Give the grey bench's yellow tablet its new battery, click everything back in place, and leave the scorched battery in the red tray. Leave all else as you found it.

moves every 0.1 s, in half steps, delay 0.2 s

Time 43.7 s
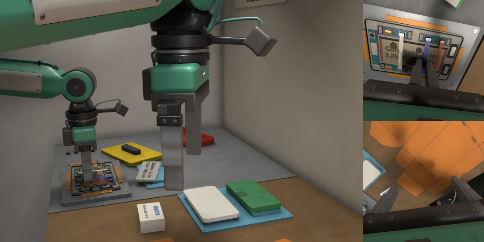C514 R500542362500600501480501402110e436495294 L444583456500600500528500404008e353510444

L498478499
L498478503
L493478517
L483480534
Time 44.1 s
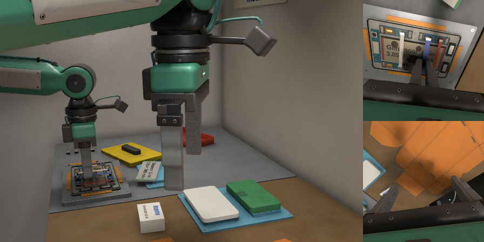C514 R500542362500600501480501402110e436495294 L444581455500600500527500404008e353509444

L471488561
L462496583
L458498596
L457498597
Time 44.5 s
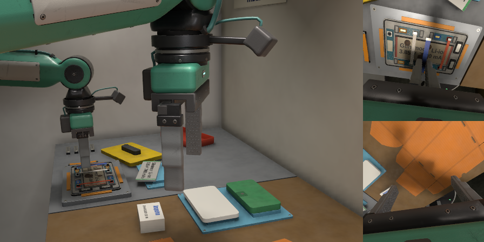C514 R500542362500600501480501402110e436495294 L441577463500600500528500404008e350508448

L457498597
L458502596
L461512588
L467524573
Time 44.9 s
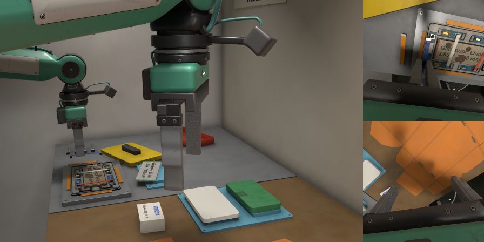C514 R500542362500600501480501402110e436495294 L432577483500600499528499404008e344503460

L480534542
L492538514
L498530499
L500520497
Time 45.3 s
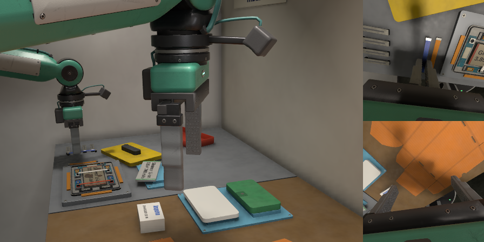C514 R500542362500600501480501402110e436495294 L426582499500600499528499404008e343500467

hold
L498502499
hold
hold
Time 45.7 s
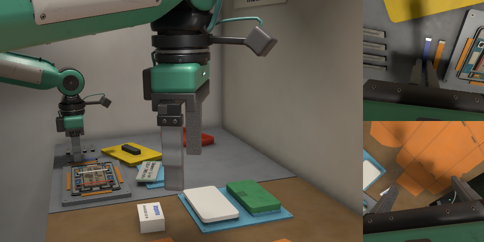C514 R500542362500600501480501402110e436495294 L426587499500600500528500404008e345501467

L498500499501500498510
L498500499501500498508
hold
hold
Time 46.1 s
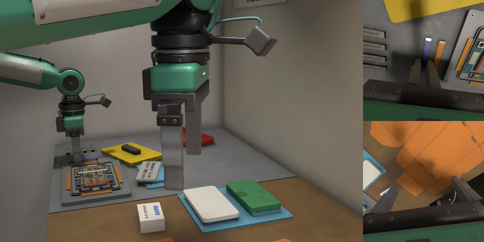C514 R500542362500600501480501402110e436495294 L426587499500600500528500404018e344501467

L497490500
L498480499
L504468488
L512458469e497504483
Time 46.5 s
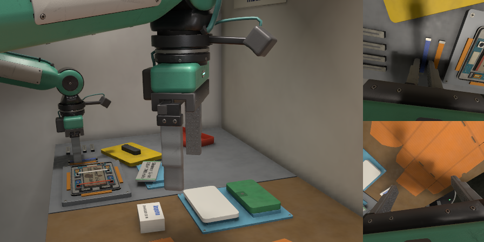C514 R500542362500600501480501402110e436495294 L426587499500600500528500404016e344501466

L524464443
L536482420
L542494407
L544498406
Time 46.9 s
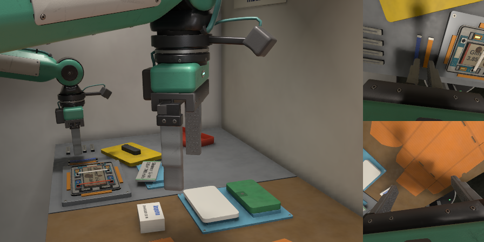C514 R500542362500600501480501402110e436495294 L428580493500600500528500404016e343501463

L538502414
L534508426
L522516449
L508520479
